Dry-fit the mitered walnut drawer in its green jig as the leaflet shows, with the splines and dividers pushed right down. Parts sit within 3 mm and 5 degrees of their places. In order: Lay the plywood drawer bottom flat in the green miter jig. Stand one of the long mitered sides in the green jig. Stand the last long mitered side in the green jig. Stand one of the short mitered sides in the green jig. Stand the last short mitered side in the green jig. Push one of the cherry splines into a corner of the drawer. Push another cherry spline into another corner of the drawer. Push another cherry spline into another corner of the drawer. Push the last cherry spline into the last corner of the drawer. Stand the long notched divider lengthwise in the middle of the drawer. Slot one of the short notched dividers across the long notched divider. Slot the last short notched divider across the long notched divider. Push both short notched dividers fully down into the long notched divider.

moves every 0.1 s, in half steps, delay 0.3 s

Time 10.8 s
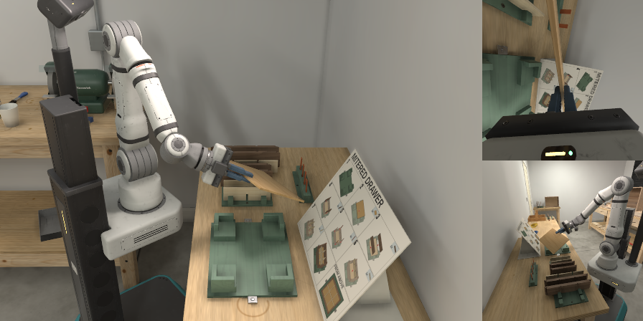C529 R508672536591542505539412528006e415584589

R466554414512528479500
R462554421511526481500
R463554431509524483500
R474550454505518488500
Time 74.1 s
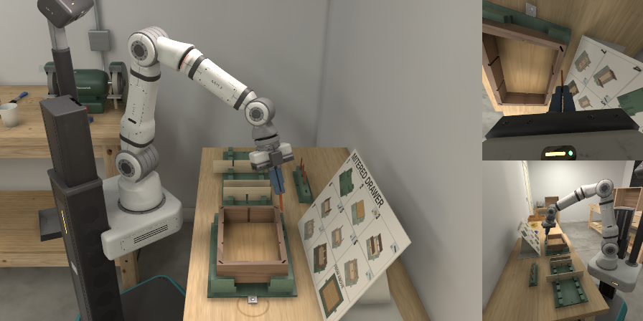C529 R527675523526592471591487540003e435586579

R437492412504482498500
R435496415504480498500
R432498417504480498500
R430498417504480498500
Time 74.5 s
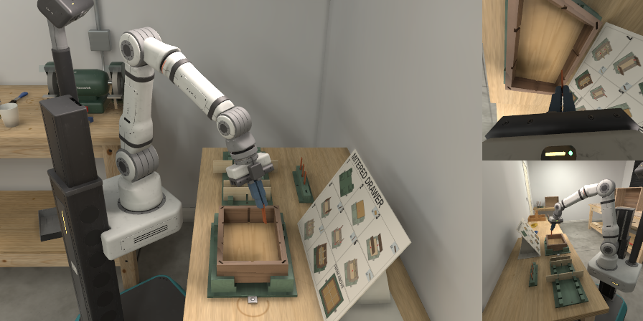C529 R514673504533592478584482552003e430586576

R428500421504482498500
R428506427504482498500
R431512437504484498500
R453528459502490500500
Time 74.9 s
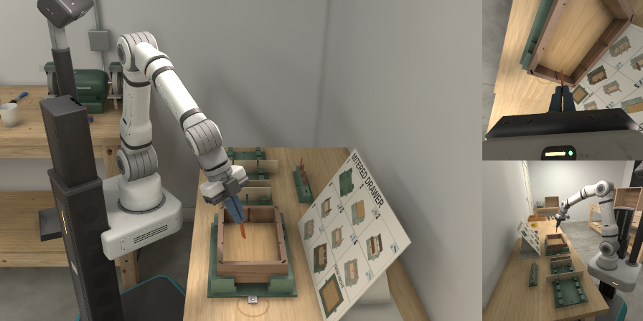C529 R500672486538592487575478563003e429587569

R477538484500496500500
R494528496
hold
hold
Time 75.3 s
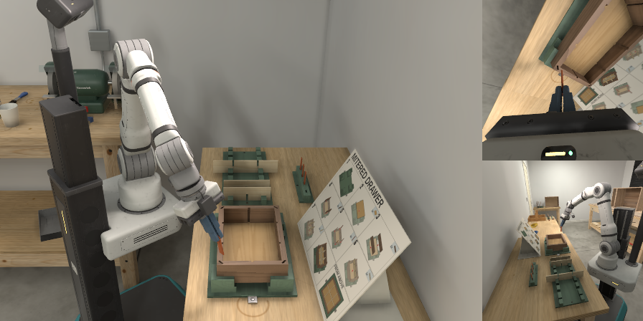C529 R487677475540591493568475569003e428589559

hold
hold
hold
R502502500
R500506500
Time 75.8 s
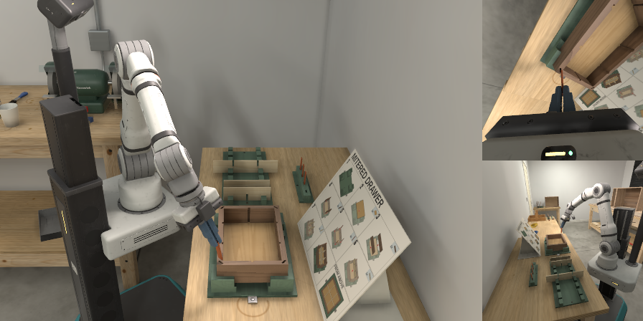C529 R487679474540591492568476569003e429589558

R500510500
R500510500
R500508500
R500506500
R500506498
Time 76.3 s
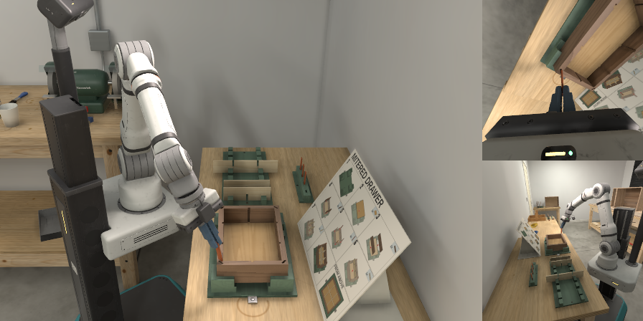C529 R487680474540591492568476569003e429590558

hold
R500502496500500498500
R500500496498500498500
R500502498494500498500
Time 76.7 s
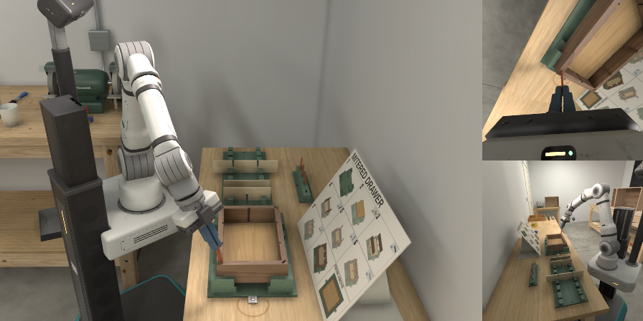C529 R487682474540591492568476569003e429590557

R500502502490500501500
R500502506486500503500
R503502508484500505500
R503504508486500507500
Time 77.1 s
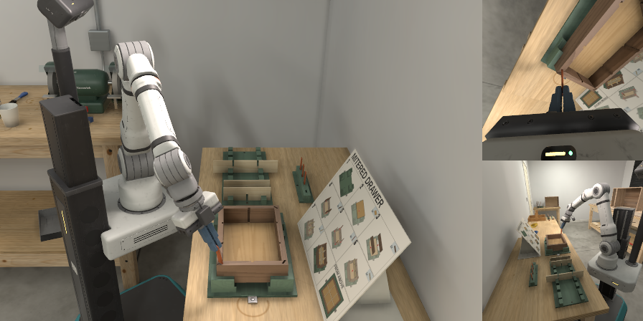C529 R487682474541591490568477569003e429590557

R505504508489498509500
R504506506491500511500
R504506506491500511500
R504510506493500509500
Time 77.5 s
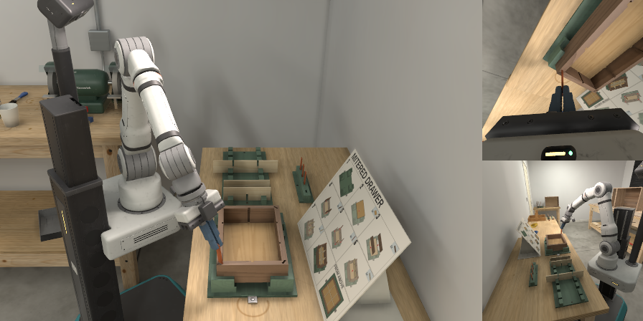C529 R487682475538591481569486571003e428588562

R504510506493500509500
R504510506493500509500
R502508504
hold
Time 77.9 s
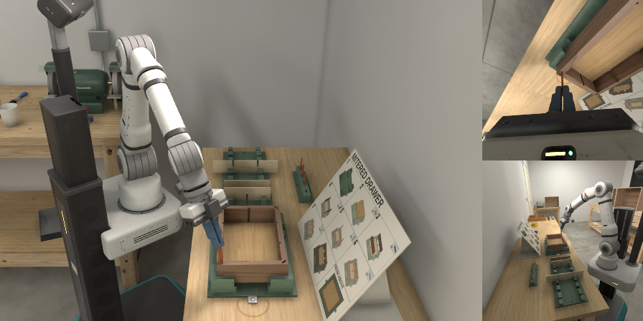C529 R488683477532591475569496572003e429588564

hold
R500516500
R500528500
R500534500
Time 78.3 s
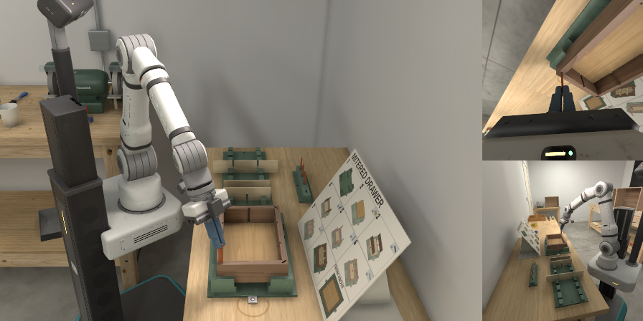C529 R489683477530591472569500572003e429587566

R500532500
R500530500
R500532500
R500534500
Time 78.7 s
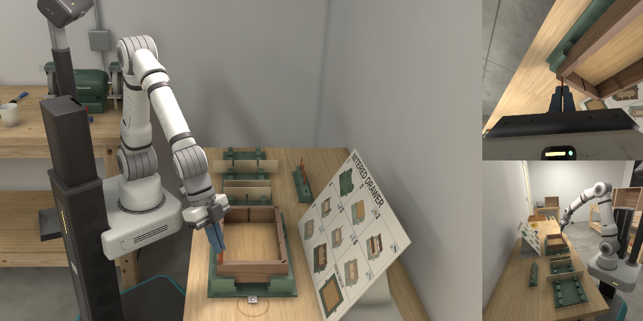C529 R489688477530591472569500572003e430588564

R500532500
R500528500
R500522500
R498518500
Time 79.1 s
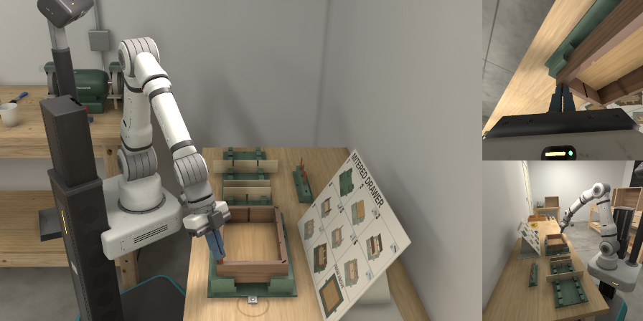C529 R489693477530591472569500572003e431589562

hold
hold
R500510500
R500502500502500502513
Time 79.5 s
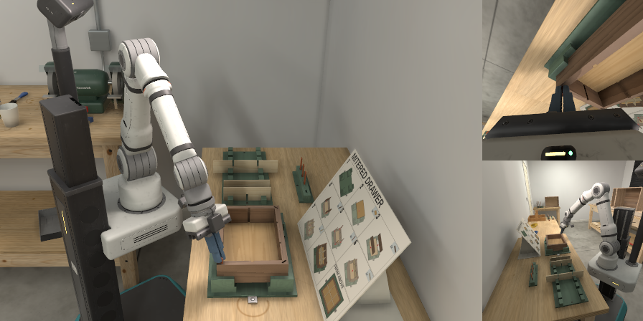C529 R489695477530591471569500572003e432589561

hold
hold
hold
R500500500
hold
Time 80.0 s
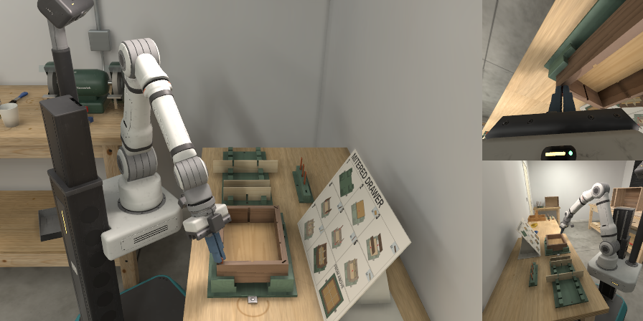C529 R489695477530591472569500573004e432589561

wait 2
R500476500
R502454506
R516450531500506502500
R533462560502512502503
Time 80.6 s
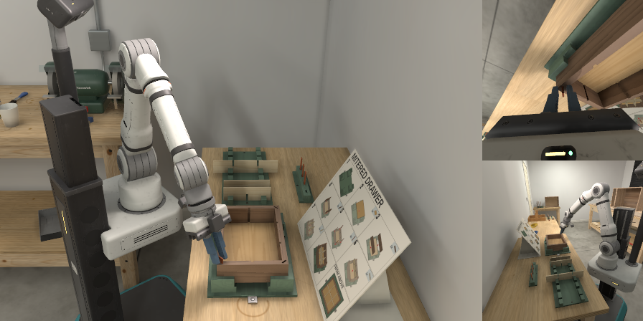C529 R489695477530591472569500572016e432589561

R546476581502514502500
R549486591502516500500
R551492594504518500500
R553494594504518500500
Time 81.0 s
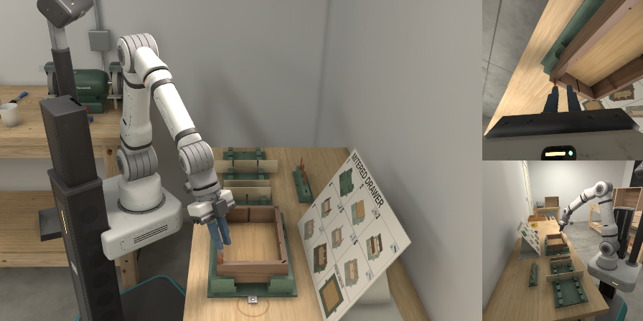C529 R493685486527592471573500568017e429586571

R553498594502518502500
R553498594502518502500
R553500594502518500500
R553502594504518500503
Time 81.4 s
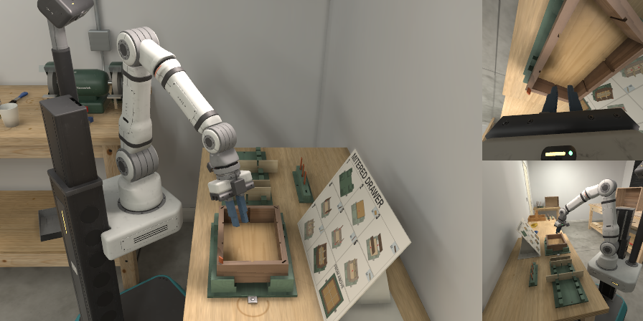C529 R503683503523592470580499560019e428585577

R551502594504518500500
R553502594502518500500
R553504594502518500500
R553506594502516500500
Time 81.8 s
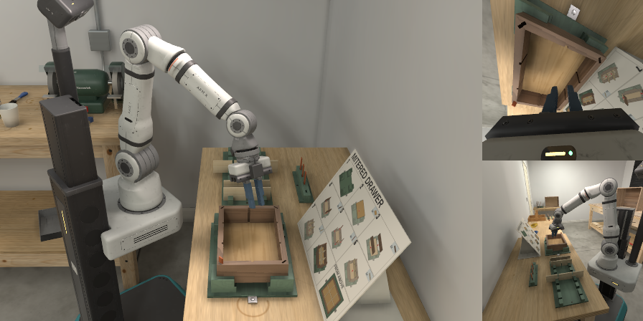C529 R514683523518593468587500549019e430585581

R551506592502516500500
R551506592502518500500
R553508594502518500500
R553508594500518500500
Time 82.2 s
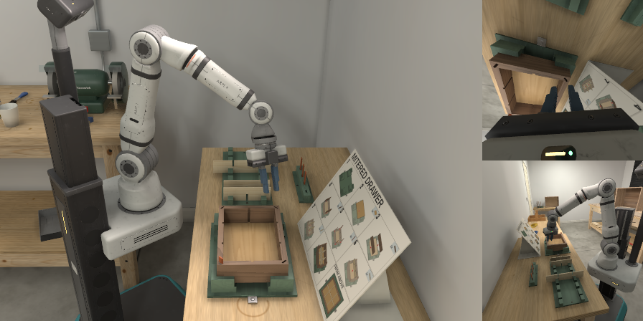C529 R525684543513593466593500537022e437586584

R553508594500518500500
R553510594500516500500
R551512592500516500500
R551514592500516500500
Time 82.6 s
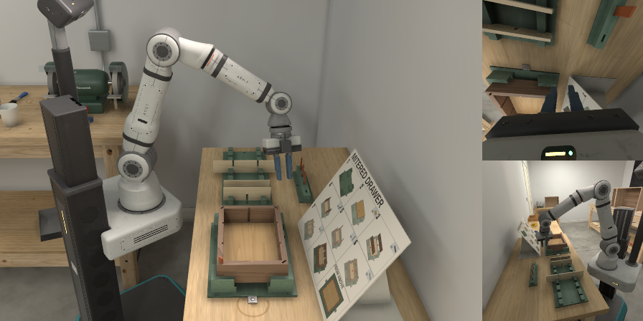C529 R536685564509593464597501525022e447589588

R549516589500516500500
R546518581500516500500
R537516565500512498500
R526514548500508498500
